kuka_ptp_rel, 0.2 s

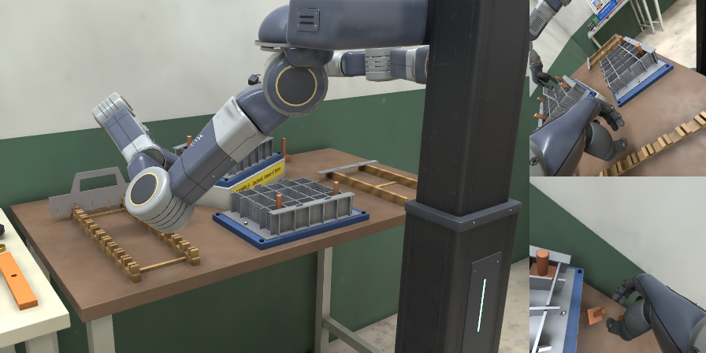R joints 13 86 -93 27 79 -49 21, 767 -193 127, 0 0 -100, 100 -4 0, 32, tips 15 23 124, 24 70 125, 7 70 125, -10 40 66, -21 39 60. L joints 58 50 -58 80 81 -101 -78, 453 269 80, 1 0 -100, 0 100 0, 19, tips 15 -30 124, 24 -64 125, 6 -64 125, -10 -41 66, -21 -39 59. Torso joints 614. Base. Camera -650 766 505, 79 -54 -30, -56 -83 0

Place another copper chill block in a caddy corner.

R: PTP_REL {A1 -0.04, A2 -0.04, A3 0.04, A4 -0.09, A5 0.00, A6 0.01, A7 -0.07}
R: GRIP(32.6)
L: PTP_REL {A1 -0.16, A2 0.07, A3 0.03, A4 -0.21, A5 0.00, A6 0.05, A7 -0.03}
L: GRIP(18.9)
SET_base({forward -0.7, left 0.0, turn_left 0.00})
